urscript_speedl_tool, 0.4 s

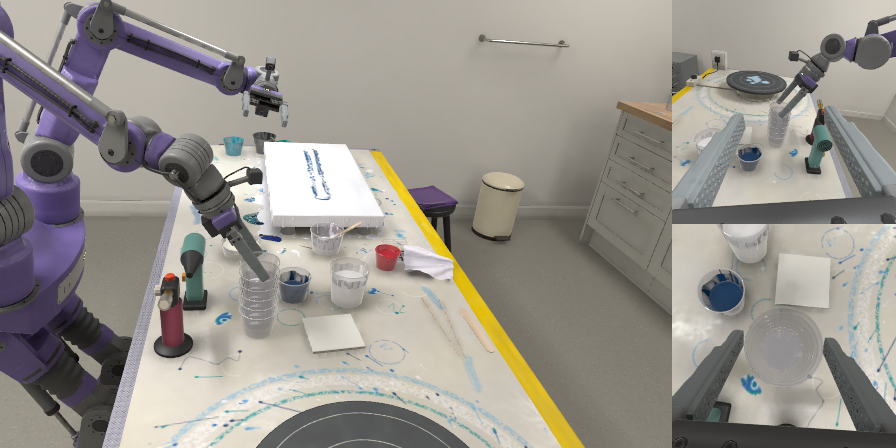R -100 521 862, 50 85 13, 25 0 -97, 80. L -136 342 1219, 13 12 -98, -96 -24 -15, 80. Camera 682, 4 45 89, 100 -9 0

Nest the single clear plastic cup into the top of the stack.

speedl(in_tool([-0.003, 0.001, -0.034, 0.00, 0.00, 0.00]), a=5) # right
rq_move(0) # right
speedl(in_tool([0.000, 0.000, 0.000, 0.00, 0.00, 0.00]), a=5) # left
rq_move(0) # left
